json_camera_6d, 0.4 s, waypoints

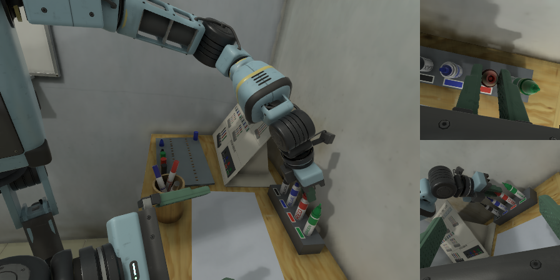R 2 130 299, 83 -9 55, 27 93 -26, 110. L 254 137 576, 40 76 52, 14 51 -85, 19. Base. Camera 503, 11 -87 -49
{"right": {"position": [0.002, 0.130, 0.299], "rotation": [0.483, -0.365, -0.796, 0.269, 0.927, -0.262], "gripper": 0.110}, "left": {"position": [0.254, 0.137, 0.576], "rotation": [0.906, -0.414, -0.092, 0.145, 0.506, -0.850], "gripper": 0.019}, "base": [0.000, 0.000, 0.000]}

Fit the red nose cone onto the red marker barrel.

{"right": {"position": [0.001, 0.130, 0.298], "rotation": [0.483, -0.365, -0.796, 0.269, 0.927, -0.262], "gripper": 0.110}, "left": {"position": [0.254, 0.137, 0.576], "rotation": [0.904, -0.418, -0.088, 0.146, 0.498, -0.855], "gripper": 0.034}, "base": [0.000, 0.000, 0.000]}
